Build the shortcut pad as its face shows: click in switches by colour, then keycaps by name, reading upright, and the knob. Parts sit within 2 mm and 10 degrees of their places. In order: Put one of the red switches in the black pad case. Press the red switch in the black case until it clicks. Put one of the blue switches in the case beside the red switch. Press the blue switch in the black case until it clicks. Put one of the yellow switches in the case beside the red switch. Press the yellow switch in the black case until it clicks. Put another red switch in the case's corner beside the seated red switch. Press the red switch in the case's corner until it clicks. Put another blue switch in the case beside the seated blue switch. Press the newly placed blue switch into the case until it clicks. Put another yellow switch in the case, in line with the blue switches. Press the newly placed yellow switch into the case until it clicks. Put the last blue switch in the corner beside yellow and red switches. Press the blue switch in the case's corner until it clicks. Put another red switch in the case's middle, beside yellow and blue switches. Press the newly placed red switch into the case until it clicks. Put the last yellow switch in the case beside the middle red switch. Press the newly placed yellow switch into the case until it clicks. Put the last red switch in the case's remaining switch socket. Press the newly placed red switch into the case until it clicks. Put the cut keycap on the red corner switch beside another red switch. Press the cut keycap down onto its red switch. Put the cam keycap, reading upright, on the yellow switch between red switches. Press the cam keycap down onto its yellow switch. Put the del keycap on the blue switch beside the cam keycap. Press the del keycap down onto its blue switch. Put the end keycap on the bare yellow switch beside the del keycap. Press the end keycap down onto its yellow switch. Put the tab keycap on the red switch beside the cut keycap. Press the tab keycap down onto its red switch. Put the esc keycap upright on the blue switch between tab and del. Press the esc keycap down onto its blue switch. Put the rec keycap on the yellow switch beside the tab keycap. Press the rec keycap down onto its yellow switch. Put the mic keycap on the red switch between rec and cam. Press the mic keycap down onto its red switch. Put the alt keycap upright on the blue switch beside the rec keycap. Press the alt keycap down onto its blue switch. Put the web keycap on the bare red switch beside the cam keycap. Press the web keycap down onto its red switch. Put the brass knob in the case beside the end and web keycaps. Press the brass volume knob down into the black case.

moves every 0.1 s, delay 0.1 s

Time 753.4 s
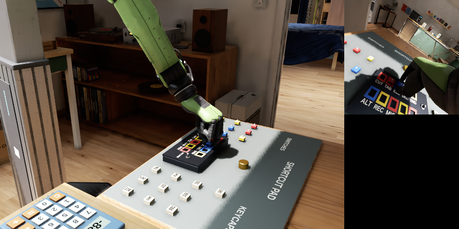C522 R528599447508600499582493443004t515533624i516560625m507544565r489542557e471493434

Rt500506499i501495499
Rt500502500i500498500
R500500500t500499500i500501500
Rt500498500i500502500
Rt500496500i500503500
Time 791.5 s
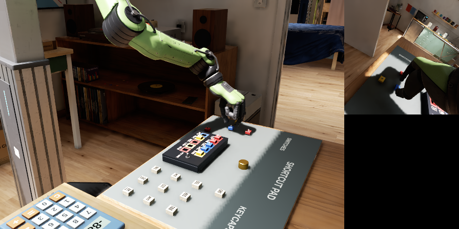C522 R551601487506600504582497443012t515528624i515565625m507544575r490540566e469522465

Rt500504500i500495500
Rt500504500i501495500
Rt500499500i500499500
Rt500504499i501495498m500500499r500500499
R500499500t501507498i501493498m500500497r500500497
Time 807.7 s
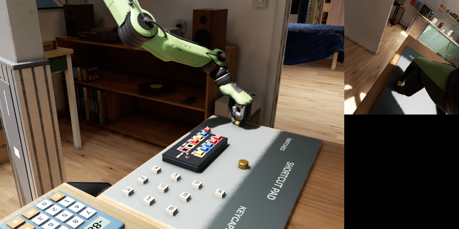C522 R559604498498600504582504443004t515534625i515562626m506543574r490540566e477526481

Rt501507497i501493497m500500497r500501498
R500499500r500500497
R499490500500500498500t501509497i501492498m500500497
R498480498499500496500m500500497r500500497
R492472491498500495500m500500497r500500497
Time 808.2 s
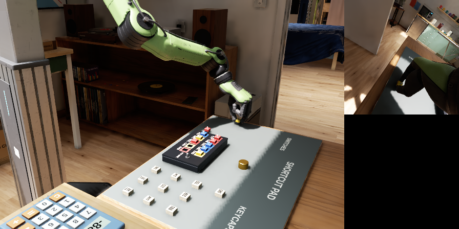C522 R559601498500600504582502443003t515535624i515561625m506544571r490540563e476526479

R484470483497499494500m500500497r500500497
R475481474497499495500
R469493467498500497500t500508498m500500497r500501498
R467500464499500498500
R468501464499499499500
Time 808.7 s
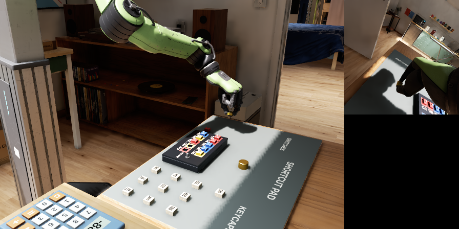C522 R547591485509600500583493444003t515535624i515561625m507544567r490541559e469518459

R468501464t501508498m500501498r499501499
R467501464
R467501463500500502500
R468501463500500503500
R468501464501500504500
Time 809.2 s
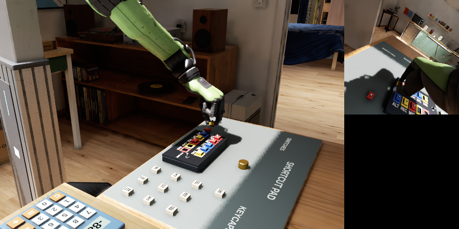C522 R530591465508600499583493445003t515535624i515561625m507545564r489542558e464500440

R469501465501501505500
R472504469501501505500
R477509474501501505500
R485513483502501504500
R492515491503501502500
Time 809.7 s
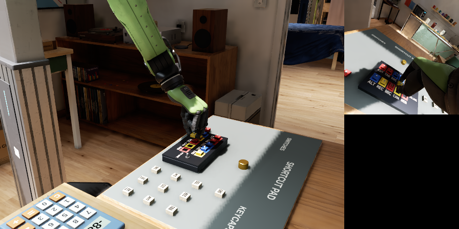C522 R516594449499600502583502444003t515535624i515561625m507545564r489542557e465485432

R497510497502500501500
hold
hold
hold
R499500500499501500500
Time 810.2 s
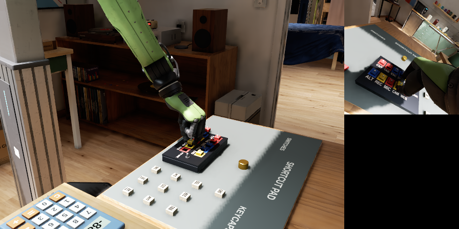C522 R515597447498600504583504444003t515535624i515561625m507545564r489542557e462488432

R498501500498502500500
R499503500
R500504501
R500503501
hold
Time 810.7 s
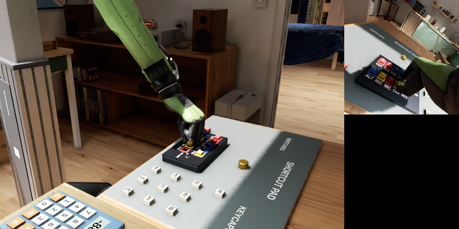C522 R514599447498600503582503442003t515535624i515561625m507545564r489542557e460490433

R500500500
hold
Rt501506498i501494498
Rt500502500i500498500
Rt500499500i500501500
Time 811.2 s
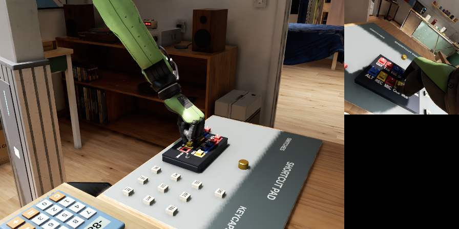C522 R514599447498600503582503442004t515535624i515561625m507545564r489542557e460491433

Rt500498500i500502500
Rt500497500i500503500
Rt500496500i500504500
Rt500495500m500500502r500499504
Rm500497505r500499505
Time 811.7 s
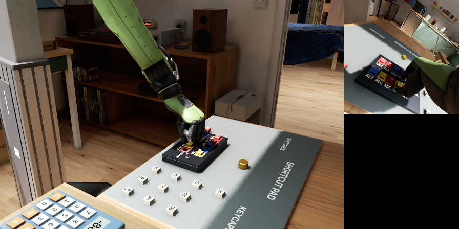C522 R514599447498600503582503442010t515530625i515565626m507545564r489542558e460491433

Rm500499504r500499506
Rr501499504
R500499500m500500502r501500503
R499495500m500500502
R498490500m500500502r500500501
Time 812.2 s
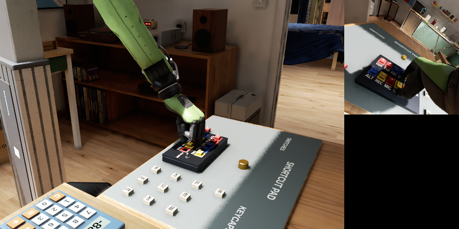C522 R514598447498600503582503442013t515528625i515567626m507543570r490540565e460491433

R496489503m500500502
R493490506m500500502
R492495507m500500502
R492501506500501501500m499500502
R495506503
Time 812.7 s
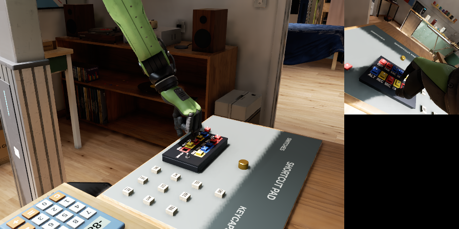C522 R511594450498600503581503442013t515528625i515567626m507543572r490540566e463485432

R498509499m500501502
R499510497500500501500i499499500
R497512497
R497513497
hold
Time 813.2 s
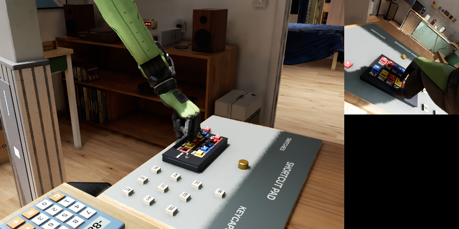C522 R511596450498600502581503442012t515528625i515564625m507544575r490540566e460489432

Ri499503501
R494511498
R494510498i499505502
R494503498i499505502
R494495499i499506503
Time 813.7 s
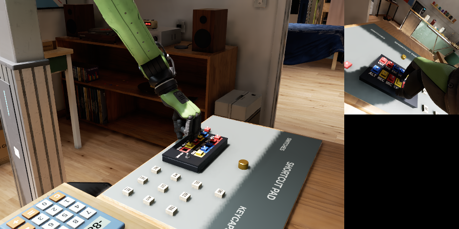C522 R511596450498600502581503442012t515528625i515564624m507544575r490540566e460489432

R499488504499499500500
R504482514497499498500i500500499
R512486526496498497500i500497499
R520495536497498496500
R524501541498499497500i500499500
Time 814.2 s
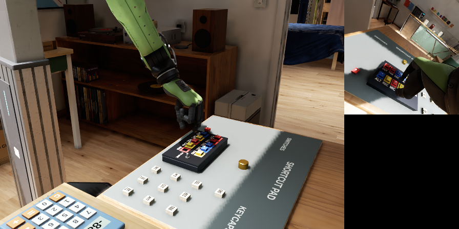C522 R515590457501600498583498444013t515528625i515567626m507544575r490540566e465485432

R526502541499499498500
R526502541
R525503539500499500500
R521509532500500502500
R516515524500500503500
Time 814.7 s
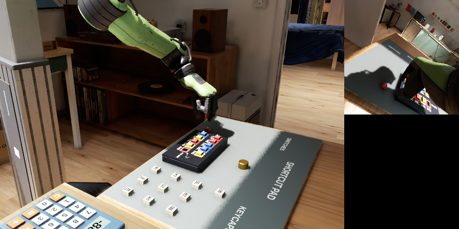C522 R528592479502600497583496445013t515527625i515566626m507544575r490540566e461508444

R509518513500500504500
R504517504500500503500
R501510500
hold
hold
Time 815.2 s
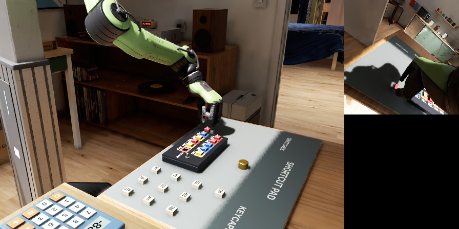C522 R532600484497600497583501445013t515527625i515566626m507544575r490540566e461519455

R499509500501501501500t500505500i500494500
R499516500502502501500i501494500
R499512500t500506500i501493500
Rt500505500i501493500
R500500500500500500500t500502499i500497499
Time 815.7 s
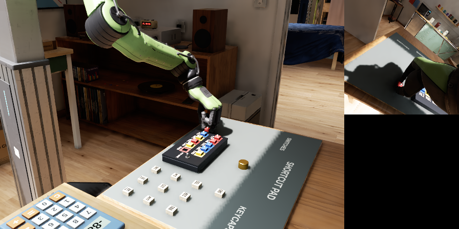C522 R531604484496600499582503443005t515532625i516560626m507544575r490540566e460521458

Rt501506498i501494498m500500498r500500499
Rt501508497i501493497m500500497r500500497
R500499500t501509498i501492498m500500497
R499490500500499499500m500500497r500500497
R498480499499499497500m500500497r500500497
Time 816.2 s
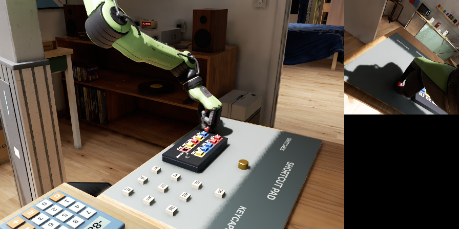C522 R531604484496600499582503443004t515533624i516559626m507544572r490540563e460521458

R494472489498499495500m500500497
R488471479498499495500m500500497r500500497
R483481468498499496500
R480493460m500500497r500501498
R478499456499500500500
